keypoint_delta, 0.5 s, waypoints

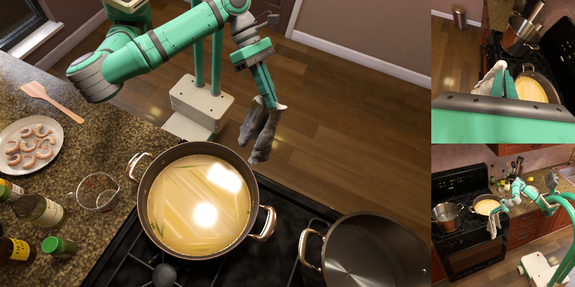R 171 573 441, 43 63 -64, -66 -27 -71, 5. Camera 1900, 2 88 48, 100 -2 0

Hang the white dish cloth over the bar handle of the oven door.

R629574441443492458450486472
